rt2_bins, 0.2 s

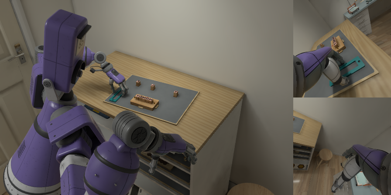R 292 -451 329, 0 0 -100, 100 0 0, 96, tips 15 -12 123, 21 106 124, 4 106 125, -13 107 122. L 395 367 28, 0 0 -100, -59 81 0, 52, tips 15 -14 124, 23 -80 125, 6 -80 126, -10 -40 66. Base. Camera 52 -919 961, 30 74 -60, 90 -42 -7

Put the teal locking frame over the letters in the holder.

0 128 128 128 128 128 128 0 128 128 128 128 128 128 128 128 128 128 128 128 128 128 125 128 128 128 118 128 128 128 128 128 128 128 128 128 128 128 128 128 128 128
